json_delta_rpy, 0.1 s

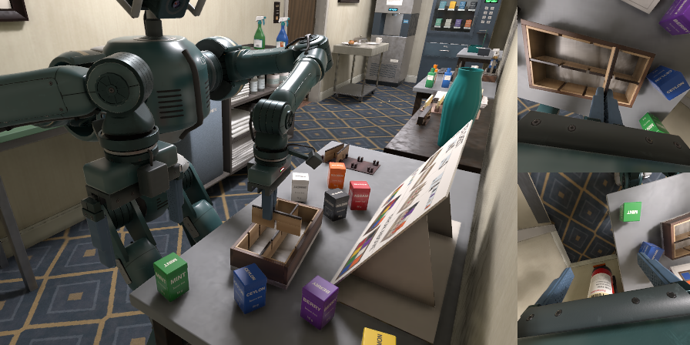R 382 -367 219, 1 0 -100, 0 100 0, 110. L 412 -78 113, 0 1 -100, 13 -99 -1, 3. Base. Camera 732 -622 516, -48 76 -44, 84 55 2

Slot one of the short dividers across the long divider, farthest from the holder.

{"left": {"position": {"x": -0.2, "y": -3.9, "z": -2.9}, "grip": 0.00}}
